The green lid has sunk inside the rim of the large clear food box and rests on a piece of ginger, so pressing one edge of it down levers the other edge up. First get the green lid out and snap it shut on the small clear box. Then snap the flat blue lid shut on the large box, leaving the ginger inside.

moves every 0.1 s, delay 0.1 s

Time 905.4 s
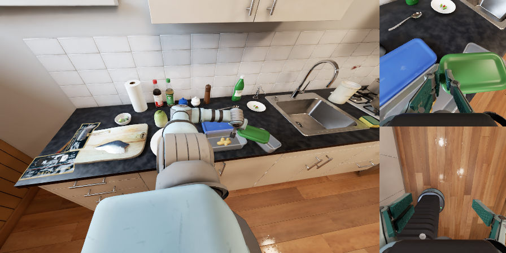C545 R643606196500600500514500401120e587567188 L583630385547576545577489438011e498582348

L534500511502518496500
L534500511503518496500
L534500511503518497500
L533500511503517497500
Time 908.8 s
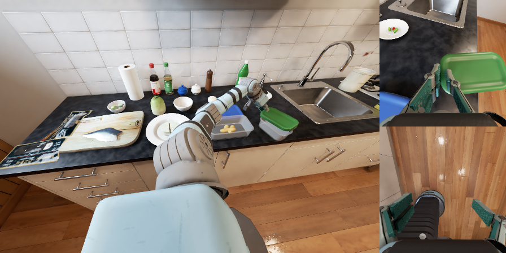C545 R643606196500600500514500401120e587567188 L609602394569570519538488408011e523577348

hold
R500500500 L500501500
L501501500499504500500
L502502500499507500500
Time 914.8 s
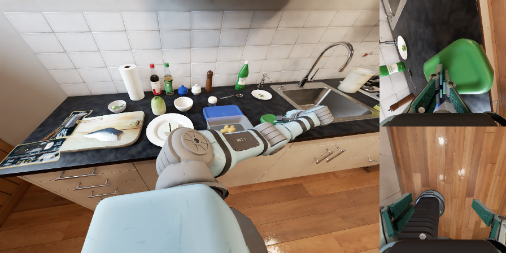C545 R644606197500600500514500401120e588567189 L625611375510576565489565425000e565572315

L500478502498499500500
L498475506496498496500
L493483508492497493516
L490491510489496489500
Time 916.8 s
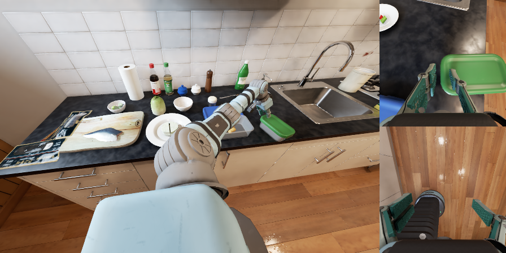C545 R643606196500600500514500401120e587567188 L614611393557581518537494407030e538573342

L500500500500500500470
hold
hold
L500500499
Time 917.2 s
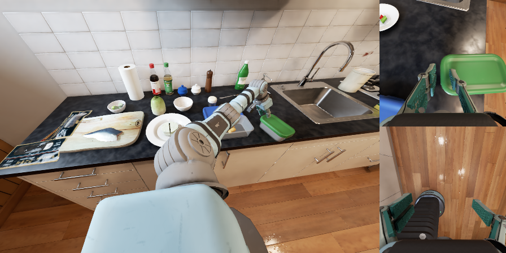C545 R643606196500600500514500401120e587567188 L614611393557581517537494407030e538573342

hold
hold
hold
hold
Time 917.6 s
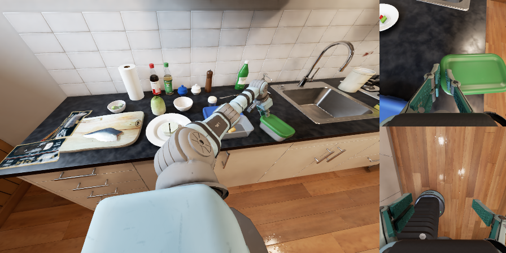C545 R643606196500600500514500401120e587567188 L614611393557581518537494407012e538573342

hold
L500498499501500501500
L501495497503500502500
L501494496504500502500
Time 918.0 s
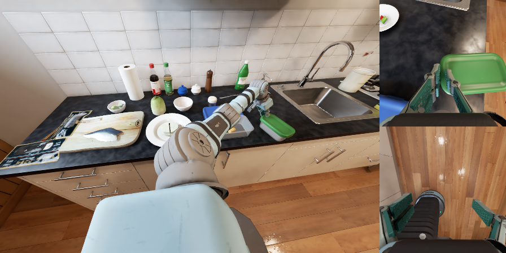C545 R643606196500600500514500401120e587567188 L614610393555581519537497407011e538574342

L501494497504500501500
L501496498
hold
hold
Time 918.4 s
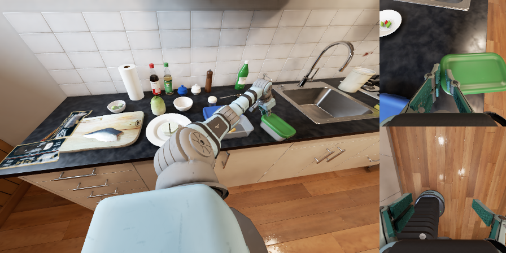C545 R643606196500600500514500401120e587567188 L614608392554581522537501407011e538575341

hold
L499501501498500499500
L498504502497500499500
L498505503496500498500
L498504503496500498514
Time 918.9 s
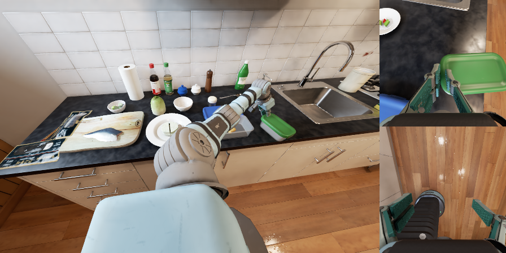C545 R643606196500600500514500401120e587567188 L614610392555581520537498407011e538574342

L499501502498500499510
hold
L500500499
L500500499
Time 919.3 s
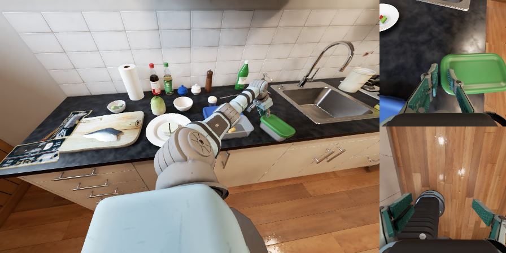C545 R643606196500600500514500401120e587567188 L614610393557581517537494407022e538573342

hold
hold
R499498500 L500498500
R499493500e500494500 L500493500e500493500
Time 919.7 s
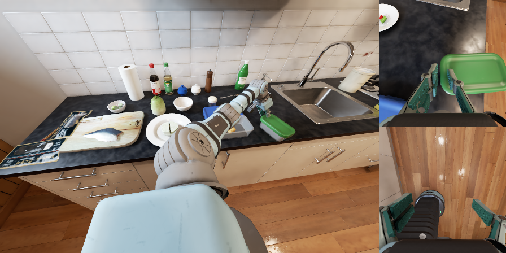C545 R643606196500600500514500401120e587567188 L614610393556581518537495407021e538573342

R500485500e500485500 L499485500e500485500
R500477500e500477500 L499477500e500478500
R499473500e501474500 L499472499e500475501
R500472500e501474500 L500471499e500474500
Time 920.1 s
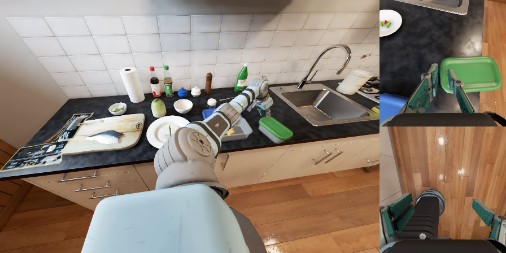C545 R643604197500600500514500401120e587566188 L614609393556581518537495407021e538573342

R500477499e500477500 L500477500e500477500
R500478499e500478500 L500479500e500478500
R500479500e500479500 L500478500e500478500
R500479500e500479500 L500479500e500478500
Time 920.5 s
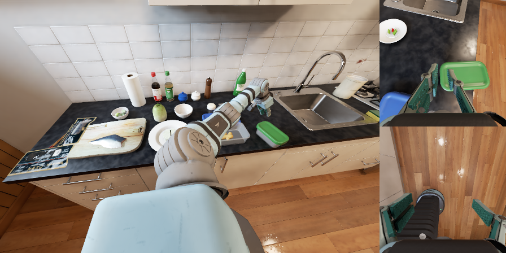C545 R643604196500600500514500401120e587566188 L614608393556581518537495407021e538573342

R499480500e500480500 L500480500e500479500
R499480500e500480500 L500480499e500479500
R500485500e499482500 L500485499e499481499
R500492500e499489500 L500492500e499487499
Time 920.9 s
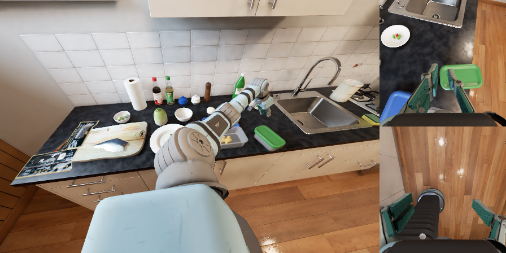C545 R643605197500600500514500401120e587567189 L614610393556581518537495407022e538573342

hold
hold
L500499500
hold
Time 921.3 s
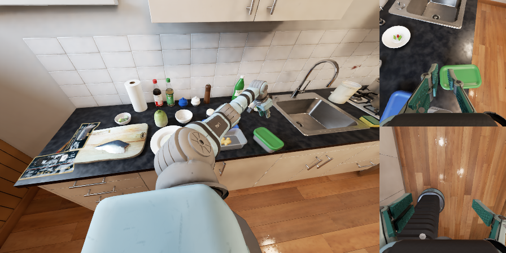C545 R643606197500600500514500401120e587568188 L614611393556581518537495407021e538573342

hold
L487505501500501504500
R500499499 L468514505500503510500
L454520507501505514500
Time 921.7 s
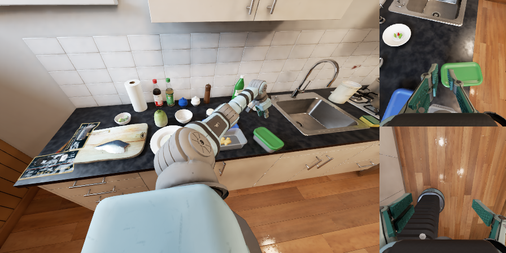C545 R643606197500600500514500401120e587567189 L608613394551584517535497406021e535574344

L449522508501505516500
L449522508500505517500
L451521507500505517500
L450522507501505517500
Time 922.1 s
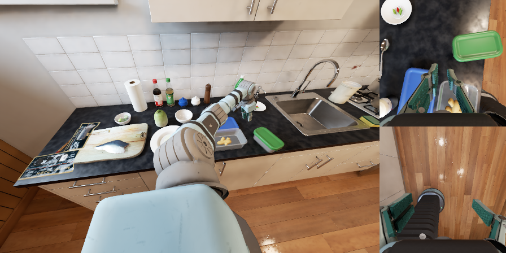C545 R643606196500600500514500401120e587567188 L587623397532593515528506404022e526576347

L451522507501505517500
L450521507500505517500
L449521507500504517500
L454519506501504516500
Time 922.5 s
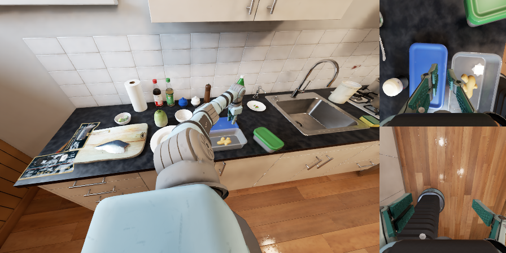C545 R643606196500600500514500401120e587567188 L566632401511598515519512403021e518577349

L464515505501503513500
L476510503500502509500
L486505501500501505500
L494502500
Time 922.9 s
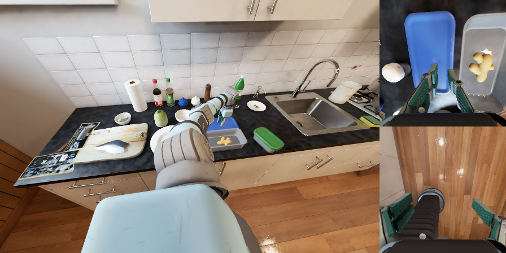C545 R643606196500600500514500401120e587567188 L556637402499599515514515402021e516578349

hold
hold
L499502499
L498514499
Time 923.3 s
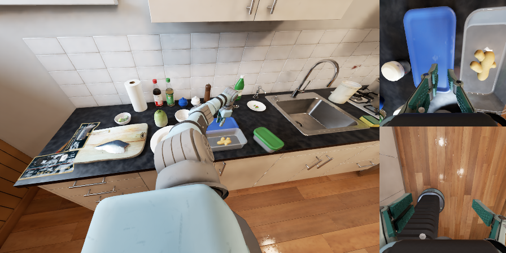C545 R643606196500600500514500401120e587567188 L555637402498599515514515402021e515578349

L498526500499500500500
L499526500
R500500500 L500517500
L499508504
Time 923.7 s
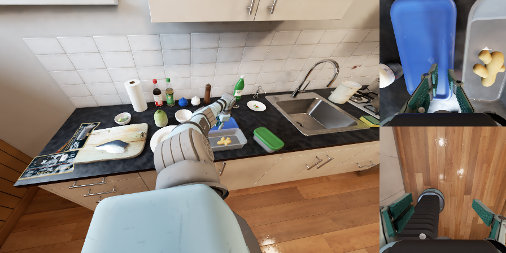C545 R643606196500600500514500401120e587567188 L554647402498599514514514402021e519581347

L499502508
L498499511
L499498509
L500494505
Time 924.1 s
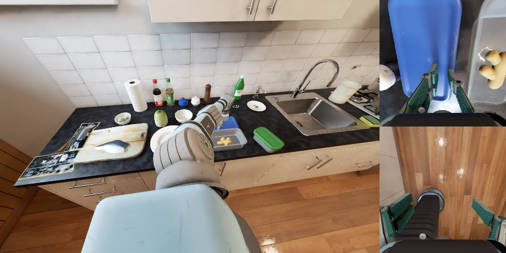C545 R643606197500600500514500401120e587567189 L554647406499599514514514402021e526577347

L501491501
L500492496
L500496492
L500499489
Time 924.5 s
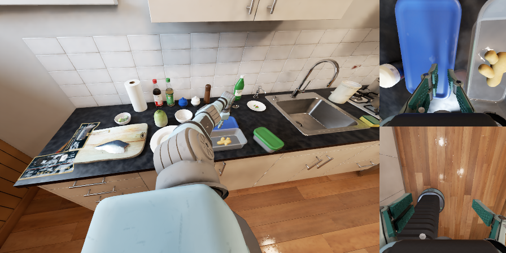C545 R643606197500600500514500401120e587567188 L554644405498599515514515402021e520579347

L501500488
L501501491
L500502495
L500505498
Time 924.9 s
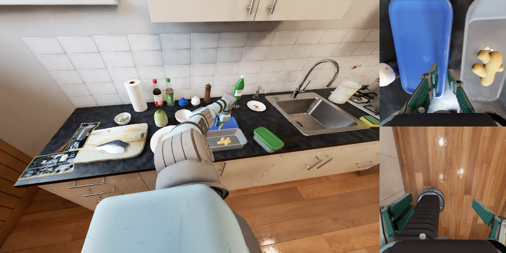C545 R643606197500600500514500401120e587567188 L554645401498599515514515402021e516581347

L500508500
L500509500
L500509499
hold
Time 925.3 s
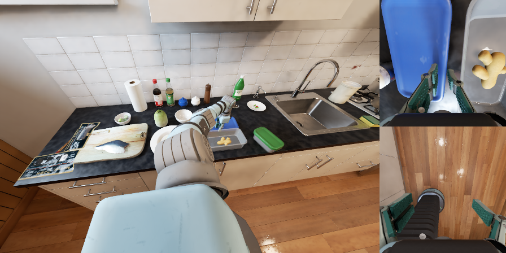C545 R643606196500600500514500401120e587567188 L554649401498599514514514402021e518582346

hold
L500500500
L500500500500500500479
hold
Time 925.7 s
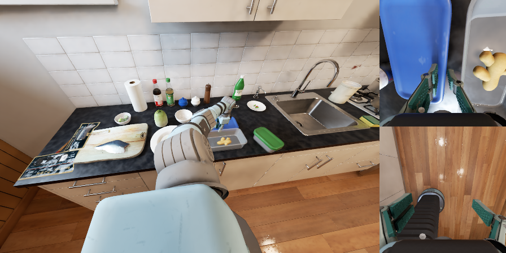C545 R643606197500600500514500401120e587567188 L555649401498599514514514402020e518582346

hold
hold
hold
hold
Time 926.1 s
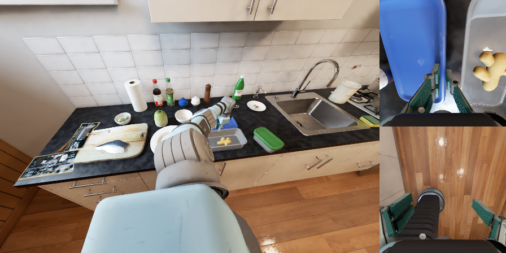C545 R643606196500600500514500401120e587567188 L555649401498599514514514402011e518582346

L500495500
L500490500
L499483499
L499476499
L499472499
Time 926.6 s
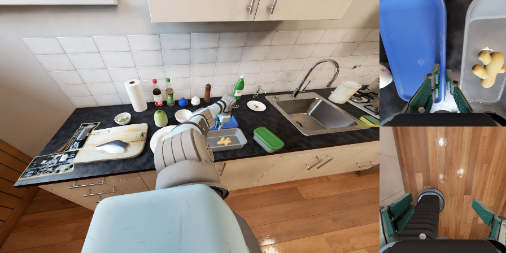C545 R643606196500600500514500401120e587567188 L554644401498599515514515402011e515580348

L500471499
L500472499
L500473498
L500480492500500500500
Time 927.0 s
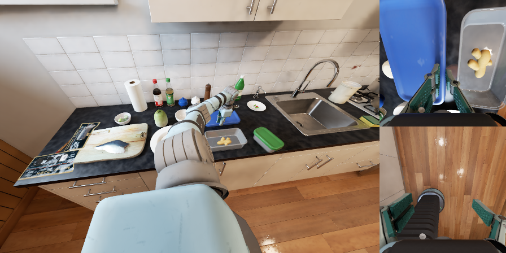C545 R643606196500600500514500401120e587567188 L555632401498599515514515402011e512576351

L500488485501500500500
L499495471503500499500
L499500457504500499500
L499503447503500500500
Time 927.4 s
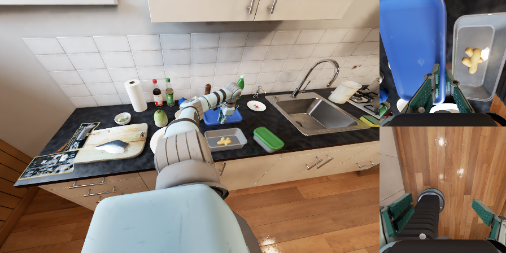C545 R643606196500600500514500401120e587567188 L555628392499598521514521403011e499570353

L499503445501500500500
L499503445501500499500
L499504448502500499500
L499503457501500500500
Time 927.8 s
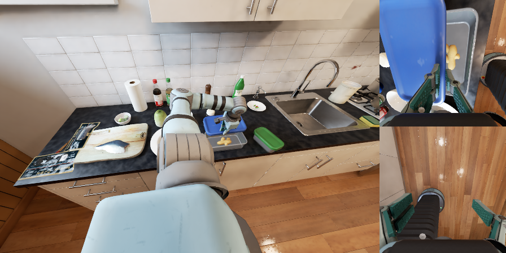C545 R643606197500600500514500401120e587567189 L554629370500596528515528405011e495564355

L500502468501500500500
L500502480
L500501490
L500501496500500500500
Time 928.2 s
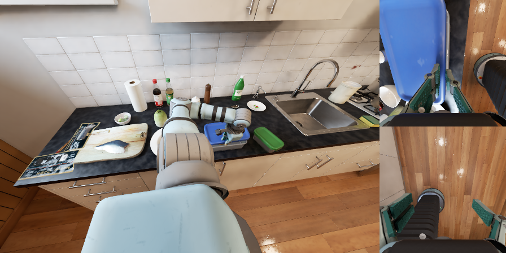C545 R643606197500600500514500401120e587567189 L554630358500595530515530406011e495574352

hold
L500499499
hold
L500500500
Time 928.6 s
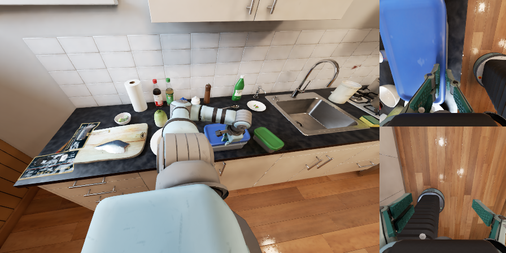C545 R643606197500600500514500401120e587567188 L554630357500595530515530406011e495575352

L501505500501500499500
L501510499
L500514499
L500514499
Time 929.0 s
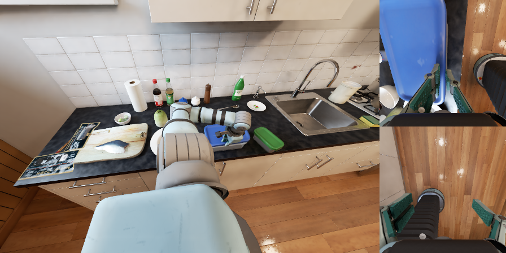C545 R643606196500600500514500401120e587567188 L555633357501595531515530406011e495579350

L503509500
L505503500501499500500
L504502501501499502500
L503504501500500504500
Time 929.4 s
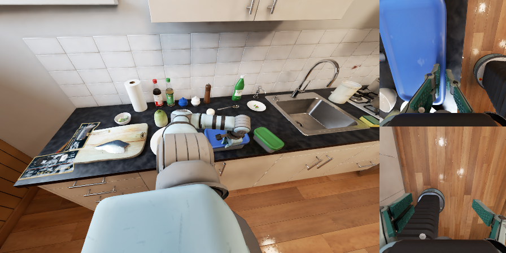C545 R643606196500600500514500401120e587567188 L556636357500595531516530406011e497586346

L501503502
L500501503
L499500503
L499500504500500500500
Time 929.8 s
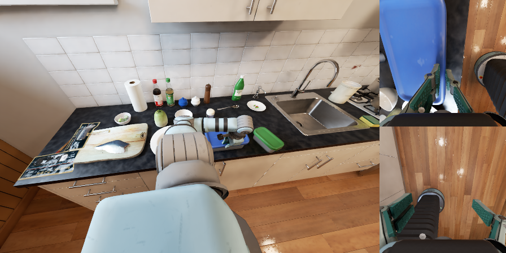C545 R643606197500600500514500401120e587567189 L556637359496595530514531406011e498588345

L499501504497500500500
L499501504495500499500
L499500503494500499500
L500499502493500499500
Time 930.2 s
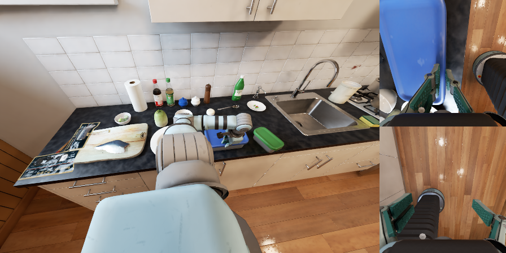C545 R643606197500600500514500401120e587567188 L556638360497597525514526404011e497584347

L500500502493500499500
L499499502494500498500
hold
hold
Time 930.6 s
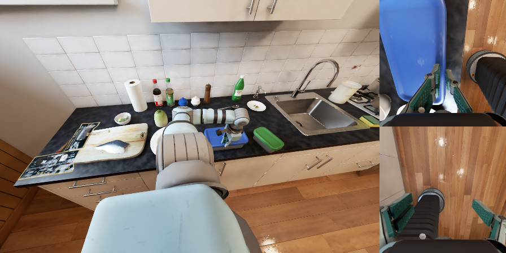C545 R643606197500600500514500401120e587567188 L556638361499599516514516402011e496578350

L500500500500500500500
hold
L500500500500500500514
L500499500500500500510
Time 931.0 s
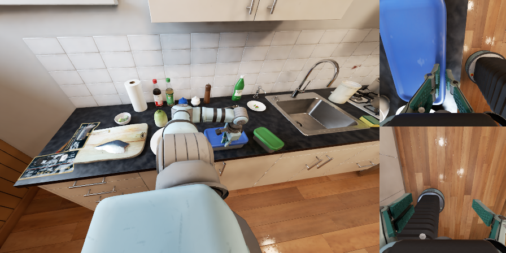C545 R643606196500600500514500401120e587567188 L556638361499599515514515402012e496579350

hold
hold
L500499500
L500491499504499501500
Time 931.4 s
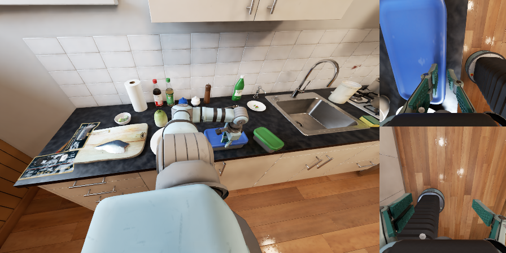C545 R643606197500600500514500401120e587567188 L556638361499599515514515402022e496578350

L501483500508497502500
L502485505508497502500
L502491511507497502478
L505494525510496503500
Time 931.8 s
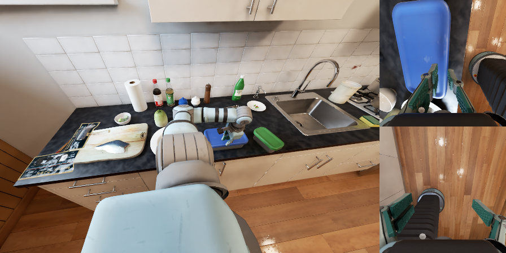C545 R643606197500600500514500401120e587567189 L556632363496597524517525405022e499581349

L507496537513496503500
L506500533512497502500
L504504521509498502500
L502510510506499501500
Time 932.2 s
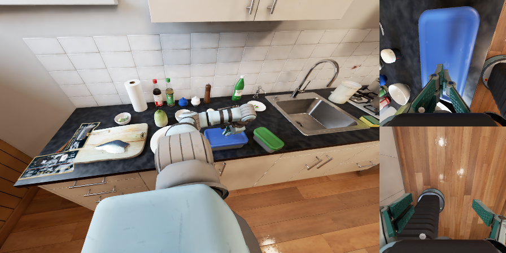C545 R643606196500600500514500401120e587567188 L559631375491592537521539410000e505588345

L501515504
L500515501
L500513500
L500510500
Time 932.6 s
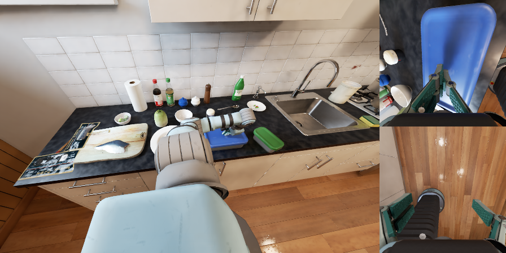C545 R643606197500600500514500401120e587567189 L559637377490591540521542412000e506592343

L500509500
L500508499
hold
hold
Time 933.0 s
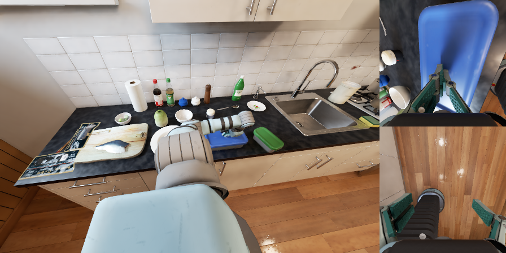C545 R643606197500600500514500401120e587567189 L560639378490590542521543412000e507593343

L500491500
L499477500
L499476498499500500500
L498484493497500500531
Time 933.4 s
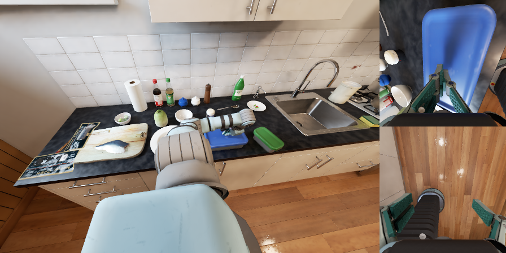C545 R643606196500600500514500401120e587567188 L559633377491591541521542412000e505588345

L497493483494501499500
L495499474491503498500
L494503468489504498500
L494506468487504499500
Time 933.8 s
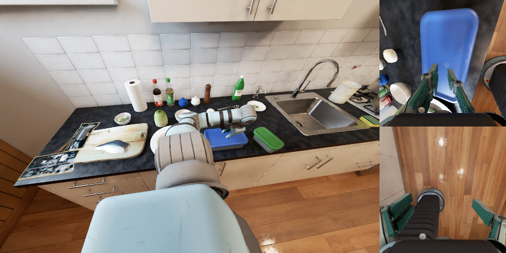C545 R643606197500600500514500401120e587567189 L558630369494594534519534408031e501584348

L496508477488503499500
L497511487490503499500
L498515496491502499500
L499516500492502499500
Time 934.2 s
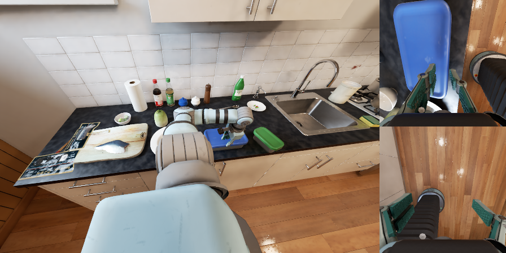C545 R643606197500600500514500401120e587567189 L556634361496598522516522404031e498581349

L500511501
L500503500
L500500499500500499500
L500499499500500499469
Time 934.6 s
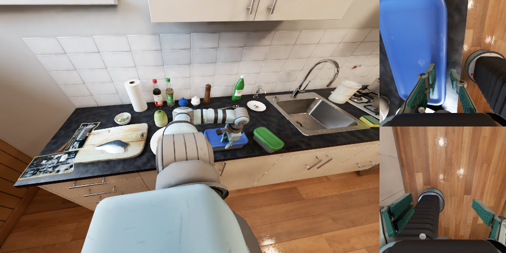C545 R643606196500600500514500401120e587567188 L556638361498599515514515402031e497581349

hold
hold
hold
hold
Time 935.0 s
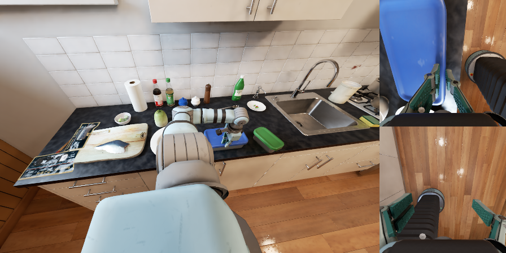C545 R643606197500600500514500401120e587567189 L556638361498599515514515402012e497580349

L499498502497500500500
L499496503495500500500
L499494504495500500500
L499494504495500500500
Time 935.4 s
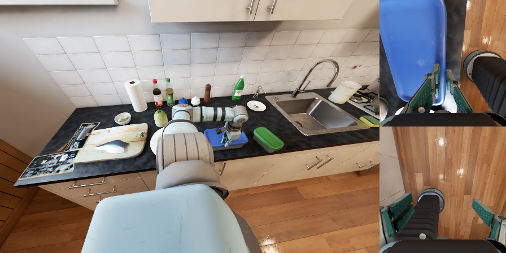C545 R643606197500600500514500401120e587567188 L556637362499600510514510401011e497577351

L499496503
L499498501
hold
hold
